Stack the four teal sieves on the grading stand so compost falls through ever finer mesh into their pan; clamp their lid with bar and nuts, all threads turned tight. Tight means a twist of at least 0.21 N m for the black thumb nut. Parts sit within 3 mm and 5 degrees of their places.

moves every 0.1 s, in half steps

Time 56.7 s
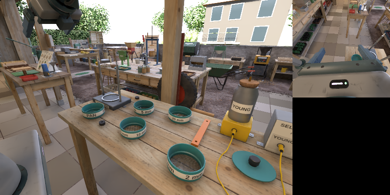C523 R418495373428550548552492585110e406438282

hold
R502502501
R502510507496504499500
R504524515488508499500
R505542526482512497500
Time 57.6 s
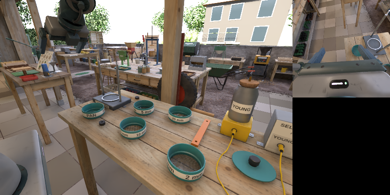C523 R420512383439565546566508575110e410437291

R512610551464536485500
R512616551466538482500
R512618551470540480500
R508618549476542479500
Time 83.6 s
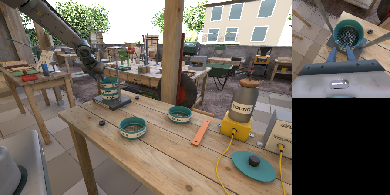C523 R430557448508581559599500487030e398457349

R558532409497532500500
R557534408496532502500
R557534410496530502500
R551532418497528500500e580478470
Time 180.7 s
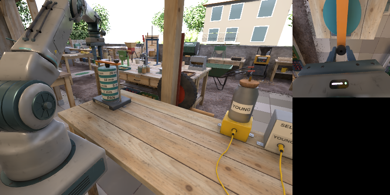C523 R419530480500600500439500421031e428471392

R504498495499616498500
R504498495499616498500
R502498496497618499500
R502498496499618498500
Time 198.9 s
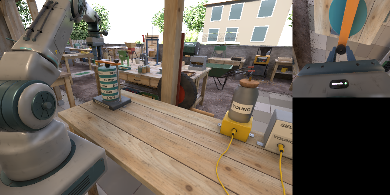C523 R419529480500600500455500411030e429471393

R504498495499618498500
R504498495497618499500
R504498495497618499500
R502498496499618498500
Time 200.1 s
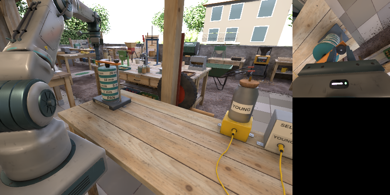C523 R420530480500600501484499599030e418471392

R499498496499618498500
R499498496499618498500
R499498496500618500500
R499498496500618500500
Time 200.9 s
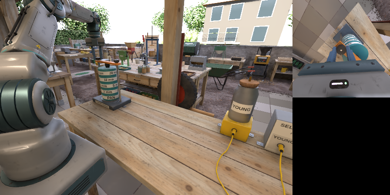C523 R420530480500600500599500510030e410473393

R499496498500526500500
hold
hold
R501496497500458500510
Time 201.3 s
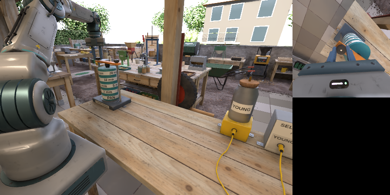C523 R420530480500600500600500508031e409473393

R501496497500414500508
R501498497500394500500
R500502500498394501500
R501502502498392501500
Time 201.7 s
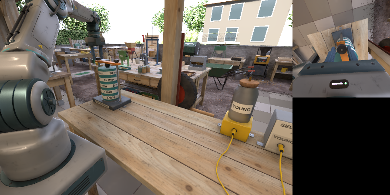C523 R420529480500600500567500574038e412472392

R501500502500392500500
R502500499500394500500
R499500498500394500500
R502500499500392500500
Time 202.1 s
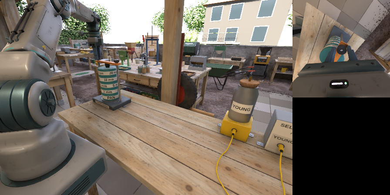C523 R420529480500600500496500600038e416471392

R502498499500392500500
R502498499498394501500
R500500500498394501500
R501502502498392501500
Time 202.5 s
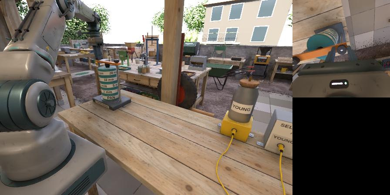C523 R420529480500600500427500569038e420471392

R500500500501392502500
R502500499501394502500
R501500497500394500500
R500500500500392500500
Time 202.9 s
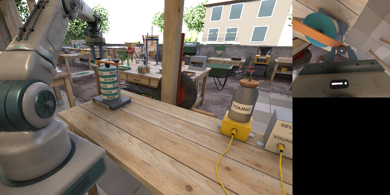C523 R420529480500600500400500498038e424470392

R500500500500392500500
R500500500500392500500
R502500499500394500500
R500500500498394501500
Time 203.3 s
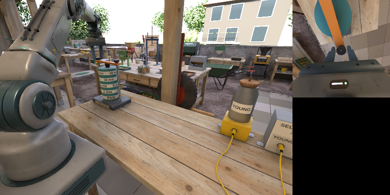C523 R420529480500600500430500429038e427471392

R502500499498394501500
R500500500500392500500
R500498500501406502462
R500498500500478500500
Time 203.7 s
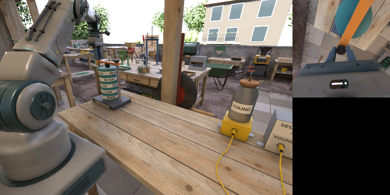C523 R420529480500600500490500400031e430472393

R501500497500556500500
R501500497500598500500
R501500497500608500500
R501500497499608498500
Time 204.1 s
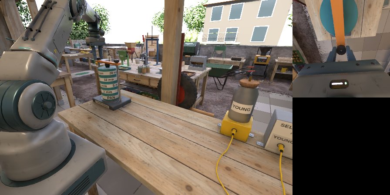C523 R420529480500600500438500422031e428471392

R501500497499606498500
R501500497499606498500
R502498499500606500500
R502498499500606500500
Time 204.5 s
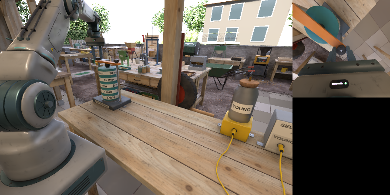C523 R420529480500600500401500487031e425470392

R502498499500606500500
R502498499500606500500e476502499
R502498499499606498500
R502498499499606498500
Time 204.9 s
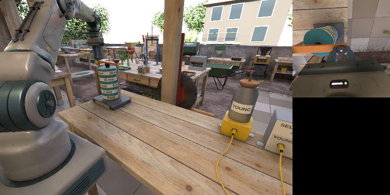C523 R419529480500600500425500566031e420471392

R502498499500606500500
R502498499500606500500
R503498498499606498500
R503498498499606498500
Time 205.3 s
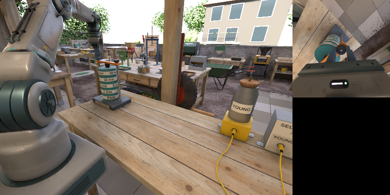C523 R420529480500600500491500600031e417471392

R502498496499608498500
R501498497500608500500
R501498497500602500500
R501498497500566500500
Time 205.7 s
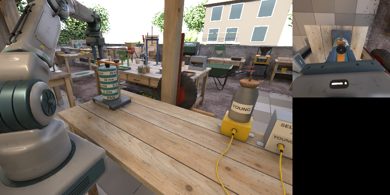C523 R420529480500600500554500584031e414472392

R499500498
R499500498
R499500498500502500500
hold
hold
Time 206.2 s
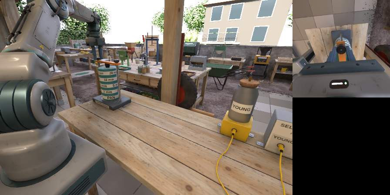C523 R420529480500600501563500578030e413472392

R499500498500542500500
R499500498500576500500
R499500498500562500500
hold
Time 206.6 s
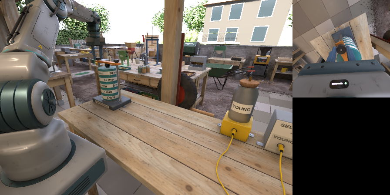C523 R420529480500600501586499551031e412473392

hold
hold
R499500498498502501515
hold
R499500498500500500500
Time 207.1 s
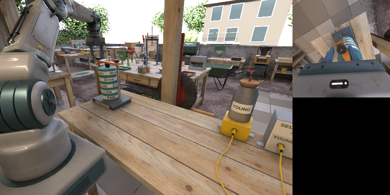C523 R420529480500600500587500550046e412473392

hold
R502490499
R503474501
R503456493503500501540
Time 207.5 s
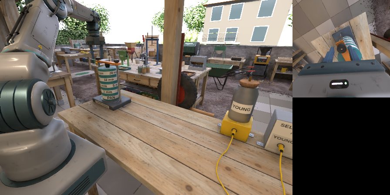C523 R420528480500600500587500550046e412473392

R501444483507500500540
R500444464517500501540
R502460448532500501511
R503474436539500501500
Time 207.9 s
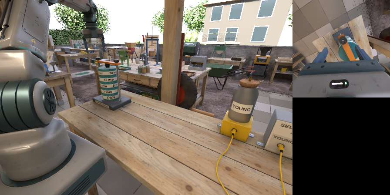C523 R420517474500599513587494550089e411459379

R503480428539500501500
R506484429539500501500
R504486430539500501500
R503486436534500501500
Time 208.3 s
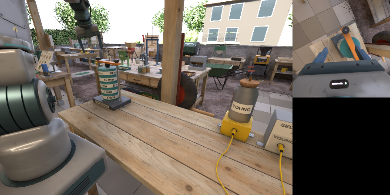C523 R421513459499591541587481546089e415443349

R502490448527500501500
R501494468517500501500
hold
R501500497
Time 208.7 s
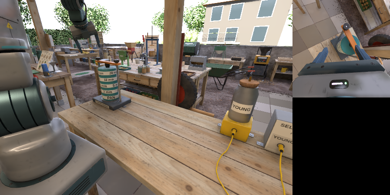C523 R421512451498585553587475543089e422439335

hold
hold
hold
hold
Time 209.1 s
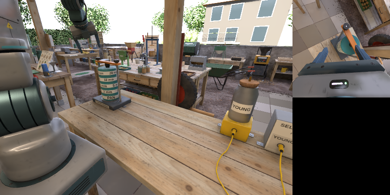C523 R421512451498585553587475543089e422439336

hold
hold
hold
hold
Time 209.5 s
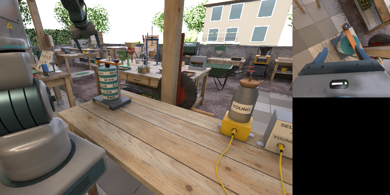C523 R421512451498585553587475543089e422439336

hold
hold
hold
hold
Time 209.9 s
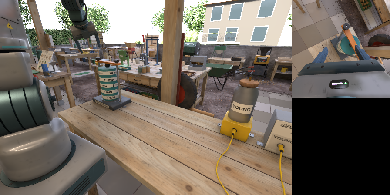C523 R421512451498585553587475543089e422439336

done
